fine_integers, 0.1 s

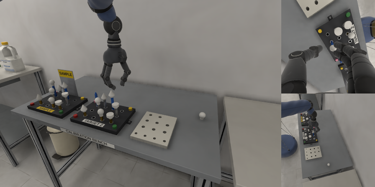R 674 -401 174, 1 3 -100, -87 50 1, 32, tips 0 -28 176, 15 27 178, -15 28 178. Base. Camera 101 -799 462, 81 38 -45, 42 -91 -2
67368,-40121,17423,-15603,27006,428,3246,0,-2792,17640,1517,2658,17794,-1517,2750,17768,0,0,0

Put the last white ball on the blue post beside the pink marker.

68808,-45188,17432,-15611,27042,430,3354,0,-2889,17663,1517,2725,17817,-1517,2779,17792,-2,15,2
